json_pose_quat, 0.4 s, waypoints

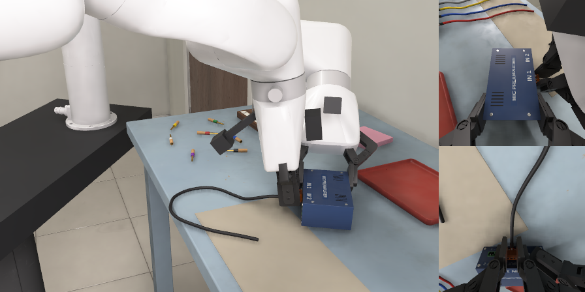R 611 2 35, 14 2 -99, -12 99 0, 14. L 660 56 32, 9 -72 -68, -99 -13 0, 70. Camera 698 -624 384, -27 87 -41, 95 30 -1
{"right": {"position": [0.611, 0.002, 0.035], "rotation": [0.072, -0.058, 0.996, 0.006], "gripper": 0.014}, "left": {"position": [0.660, 0.056, 0.032], "rotation": [0.263, 0.690, -0.604, 0.299], "gripper": 0.070}}

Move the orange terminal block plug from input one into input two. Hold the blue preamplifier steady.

{"right": {"position": [0.593, 0.001, 0.034], "rotation": [0.055, -0.050, 0.997, 0.003], "gripper": 0.000}, "left": {"position": [0.661, 0.056, 0.032], "rotation": [0.264, 0.688, -0.606, 0.299], "gripper": 0.060}}
